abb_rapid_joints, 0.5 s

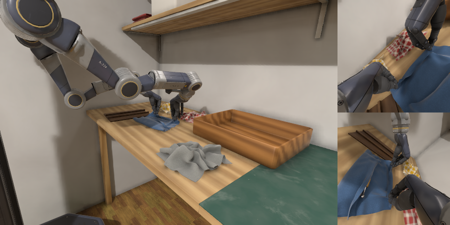R joints -10 58 25 30 20 -82 -88, 629 -50 795, 1 8 -100, 17 98 8, 0, tips 15 39 125, 22 49 125, 6 50 127, -13 47 122, -28 49 109. L joints -8 29 -3 76 0 -65 3, 607 109 792, 4 -1 -100, -99 14 -4, 0, tips 13 -44 125, 16 -56 127, 2 -47 126, -13 -47 122, -28 -48 110. Torso joints 553. Base. Camera 74 -766 1070, 56 78 -27, 81 -58 1
T_ROB_R: MoveAbsJ [-9.8,57.9,25.2,29.8,20.4,-81.8,-87.7], vmax, fine, tool0;
T_ROB_R: g_MoveTo 0.0;
T_ROB_R: Set_thumb [15.0,39.0,124.5];
T_ROB_R: Set_index [21.7,48.8,125.2];
T_ROB_R: Set_middle [6.5,49.9,126.8];
T_ROB_R: Set_ring [-12.7,46.8,122.0];
T_ROB_R: Set_little [-27.9,49.2,109.2];
T_ROB_L: MoveAbsJ [-7.6,28.7,-3.0,76.0,-0.2,-65.2,3.0], vmax, fine, tool0;
T_ROB_L: g_MoveTo 0.0;
T_ROB_L: Set_thumb [13.1,-44.4,125.0];
T_ROB_L: Set_index [16.4,-56.2,126.7];
T_ROB_L: Set_middle [2.2,-47.1,125.7];
T_ROB_L: Set_ring [-12.9,-47.2,121.9];
T_ROB_L: Set_little [-27.6,-48.5,109.6];
Set_torso [553.5];
Set_base [0.0,0.0,0.0];

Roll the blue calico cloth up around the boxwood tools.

T_ROB_R: MoveAbsJ [-12.6,54.4,25.0,41.0,19.9,-86.5,-82.2], vmax, fine, tool0;
T_ROB_R: Set_thumb [18.3,68.6,110.4];
T_ROB_R: Set_index [19.0,32.4,117.3];
T_ROB_R: Set_middle [4.9,39.1,120.3];
T_ROB_R: Set_ring [-12.7,46.7,122.0];
T_ROB_R: Set_little [-27.9,49.4,109.2];
T_ROB_L: MoveAbsJ [-7.9,29.1,-3.2,79.2,-0.4,-70.9,3.4], vmax, fine, tool0;
T_ROB_L: Set_thumb [18.9,-77.2,110.1];
T_ROB_L: Set_index [19.8,-36.1,119.0];
T_ROB_L: Set_middle [4.9,-39.5,121.3];
T_ROB_L: Set_ring [-12.9,-48.0,121.8];
T_ROB_L: Set_little [-27.5,-48.4,109.6];
Set_base [0.0,-0.2,0.0];
